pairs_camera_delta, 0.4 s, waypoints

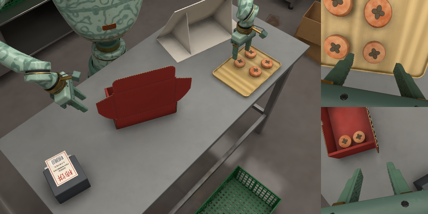R -272 -14 1133, 47 43 77, 26 77 -59, 45. L 362 -245 1455, 7 65 76, -76 53 -38, 73. Base. Camera 1113, 0 -59 -81

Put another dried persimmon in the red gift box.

R: position x=+0 y=+0 z=+0 | L: position x=+1 y=+29 z=+38 rotation rx=-0.1 ry=-0.1 rz=+0.0 grip=-2 | base forward=+0 left=+0 turn_left=+0.0
